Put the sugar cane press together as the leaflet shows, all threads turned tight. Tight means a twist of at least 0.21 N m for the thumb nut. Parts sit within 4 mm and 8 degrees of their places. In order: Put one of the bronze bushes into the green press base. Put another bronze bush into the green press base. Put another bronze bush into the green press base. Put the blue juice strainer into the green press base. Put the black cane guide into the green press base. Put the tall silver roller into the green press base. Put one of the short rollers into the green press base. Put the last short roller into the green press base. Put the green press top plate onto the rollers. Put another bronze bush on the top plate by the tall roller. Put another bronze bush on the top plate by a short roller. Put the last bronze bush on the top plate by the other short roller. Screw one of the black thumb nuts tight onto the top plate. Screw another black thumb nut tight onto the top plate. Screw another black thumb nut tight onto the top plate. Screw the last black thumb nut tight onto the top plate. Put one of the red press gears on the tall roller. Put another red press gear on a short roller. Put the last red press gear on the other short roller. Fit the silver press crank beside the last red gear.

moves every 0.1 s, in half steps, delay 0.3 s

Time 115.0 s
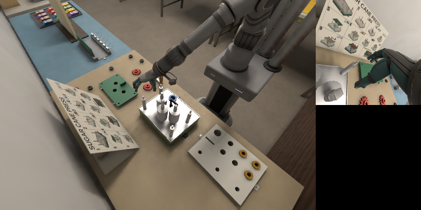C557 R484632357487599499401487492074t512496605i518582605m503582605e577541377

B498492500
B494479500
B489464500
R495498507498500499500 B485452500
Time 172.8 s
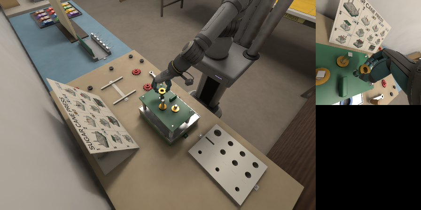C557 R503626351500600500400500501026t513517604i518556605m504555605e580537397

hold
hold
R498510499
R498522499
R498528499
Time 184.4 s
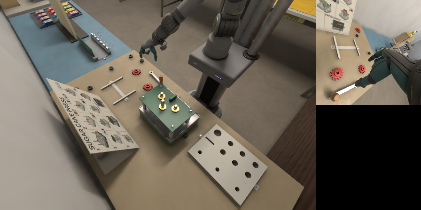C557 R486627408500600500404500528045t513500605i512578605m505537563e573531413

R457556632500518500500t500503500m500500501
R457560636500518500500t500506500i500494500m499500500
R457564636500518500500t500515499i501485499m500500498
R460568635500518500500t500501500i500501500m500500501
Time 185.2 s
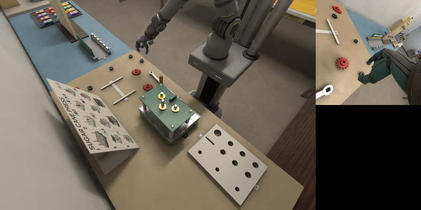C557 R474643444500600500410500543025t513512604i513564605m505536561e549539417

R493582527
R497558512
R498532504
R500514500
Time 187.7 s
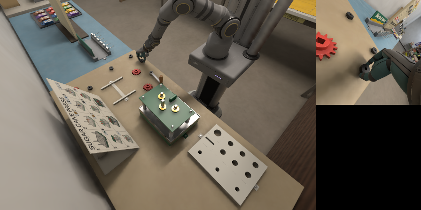C557 R469675462500600501414500551015t513519605i513557606m505536562e525564420

hold
Rm500500497
hold
hold
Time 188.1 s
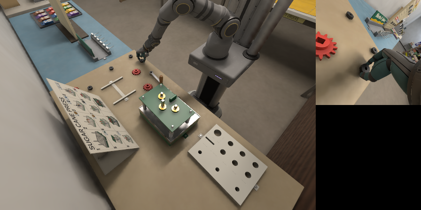C557 R469675462500600501414500551013t513521604i513556605m505537558e525564420

R501486498m500500498
R502468496
R503436488500496500500
R508410475498488499500m500501498
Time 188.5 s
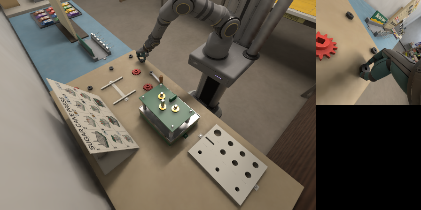C557 R469675462500600501414500551013t513521605i513556605m505537556e525564420

R519396443498470499500
R532396411500452500500
R542408381500436500500
R549418364500428500500
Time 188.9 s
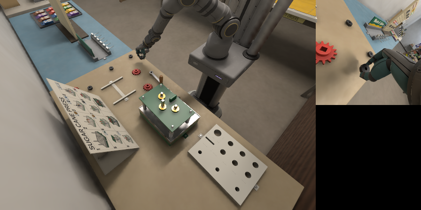C557 R470664459500600500412500547013t513521605i513556605m505537553e530556421

R551430354498422499500
R552436351498420499500
R553440349500418500500e580460532
R553442349500418500500e571470516
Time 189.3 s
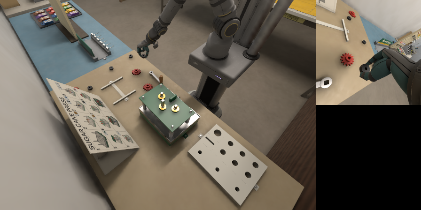C557 R476649441500600500401500515013t513521605i513556605m505538553e545541424

R554446347501418498500
R556450348499418497500
R556454346499418497500
R556454346499418497500
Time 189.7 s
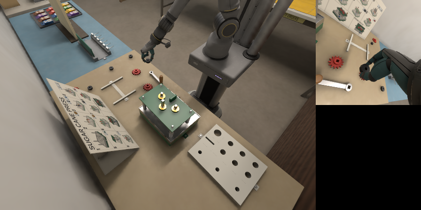C557 R485638416499600500405499469013t513521605i513556605m505538553e559533429

R553458349499418497500
R551464354501422498500
R544478376501432498500
R536494400499446497500
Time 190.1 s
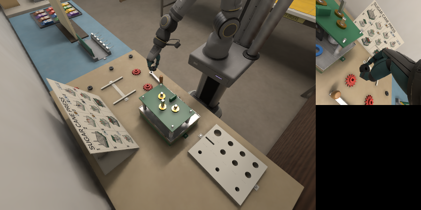C557 R494631391499600500429500429013t513521605i513556605m505538553e566531427

R523514438498466499500
R512526466498482499500
R503524486
hold
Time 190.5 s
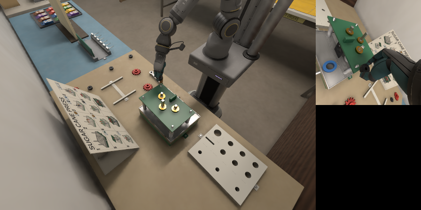C557 R502627371500600501460501408013t513521605i513556605m505538553e565531423

hold
R499502502
hold
hold
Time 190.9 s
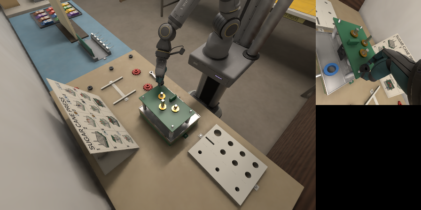C557 R503631368500600500465500406013t513521605i513556605m505538553e561533422

hold
R498502499
R498504499
R498506499
R500506500
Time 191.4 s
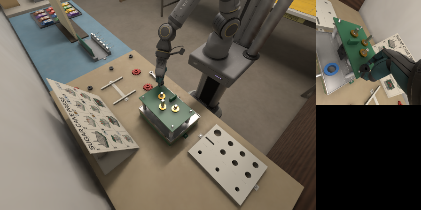C557 R503631368500600500465500406013t513521605i513556605m505538553e561533422

R500506500
R500506500
hold
hold
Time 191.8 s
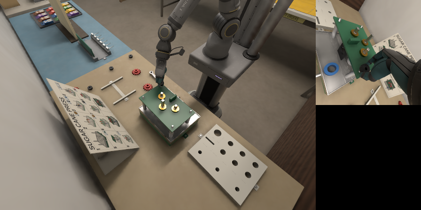C557 R503632368500600500465500406013t513521605i513556605m505538553e560533422

hold
R497504501
R497506501
R498508499
R500508500501502503500
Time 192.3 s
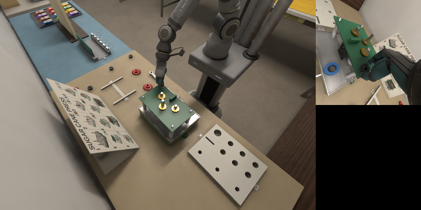C557 R503633368500600500465500406013t513521605i513556605m505538553e560533422

R500508500501514503500
R500504500500526500500t502514496
R497502501500538500500
R497502501500542500500
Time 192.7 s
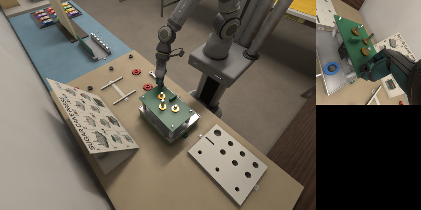C557 R503634368500600500464500407014t513521605i513556605m505538553e559534421

R498500499500532500500
hold
R498500499500508500500
hold
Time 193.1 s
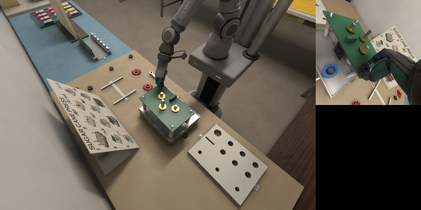C557 R503634368499600500449500414013t513521604i513556605m505538553e561533421

hold
hold
R499502502t501507499i500493499
R500502504500498500500t500501500i500500501
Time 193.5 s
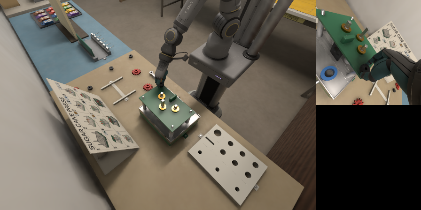C557 R503634368499600500442500419014t513520604i513556605m505538553e562532421

R504500512500494500500t500499500i500501500
R505500519500486500500t500498500i500501499
R510500528501468498500t500497500i500501499
R509502536499452497500t500496500i501499499
R494502545499458497500t500492500i501502499m500499504
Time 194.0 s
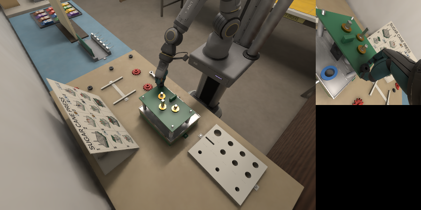C557 R503634369499600500442500418015t512520604i513558606m505538553e563532421

R481502551501474498500t500494500i501498499m500500505
R483500547m500500505
R498500536i501488500m500500505
R518500509i501489500m500500504
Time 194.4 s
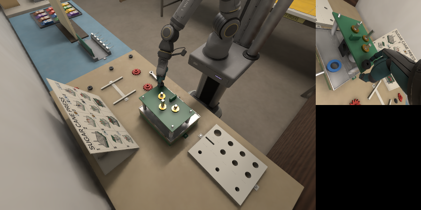C557 R504634373500600500461500408027t512516604i512574605m505537553e561532423

R534500481i501492500m500500504
R540500460m500500502
R545502449
R534502449i501509502
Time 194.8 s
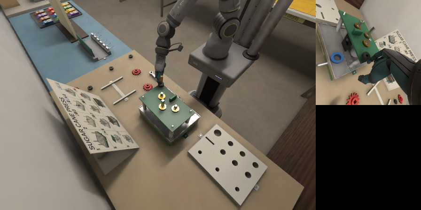C557 R502634379500600500464500407027t512512604i513566605m505537560e561532424

R508504458i500516503
R480504490i500516502
R465502518e477508508
R457500541i499502500
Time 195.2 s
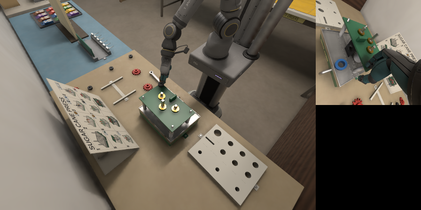C557 R509634373500600500464500407021t512512604i514555604m505537562e564532423

R456500549i498498500
R468500547i498490500
R490500539i498484500
R517498511i500484500
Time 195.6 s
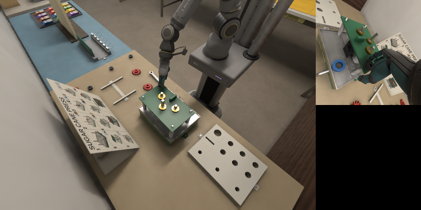C557 R506635373500600500465500406032t512512604i515576605m505537562e561533423

R535498482i500489499
R542500461i500498500
R545500449i501504500
R532502448i500513502
